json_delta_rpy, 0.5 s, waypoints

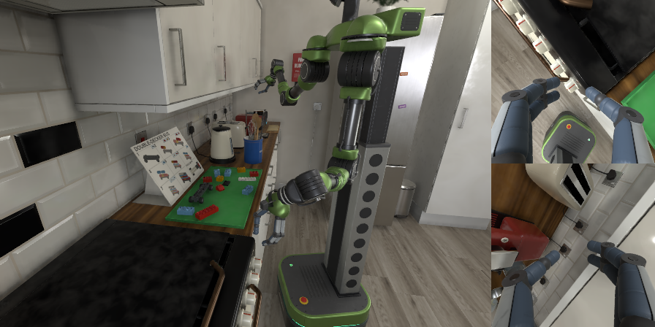R 290 -878 1336, 78 -11 -61, 58 48 66, 41, tips 0 -29 145, 12 29 146, -12 29 146. L 452 459 969, 43 12 -90, 52 -84 14, 38, tips 0 28 145, 12 -27 146, -12 -27 146. Base. Camera 557 1092 1460, -8 -93 -35, -100 9 0

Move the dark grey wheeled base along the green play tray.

{"right": {"position": {"x": 82.0, "y": 193.2, "z": -10.0}, "rotation": {"roll": 9.8, "pitch": -33.0, "yaw": 3.7}, "grip": 0.35, "thumb": {"thumb_x": 0.0, "thumb_y": -2.6, "thumb_z": 0.4}, "index": {"index_x": 0.0, "index_y": 1.4, "index_z": 0.2}, "middle": {"middle_x": 0.0, "middle_y": 1.4, "middle_z": 0.2}}, "left": {"position": {"x": 42.4, "y": -97.0, "z": 29.0}, "rotation": {"roll": 9.5, "pitch": -2.8, "yaw": -9.6}, "grip": 0.34, "thumb": {"thumb_x": 0.0, "thumb_y": 3.3, "thumb_z": 0.7}, "index": {"index_x": 0.0, "index_y": -1.8, "index_z": 0.4}, "middle": {"middle_x": 0.0, "middle_y": -1.8, "middle_z": 0.4}}, "base": {"forward": 0.0, "left": -0.1, "turn_left": 0.0}}
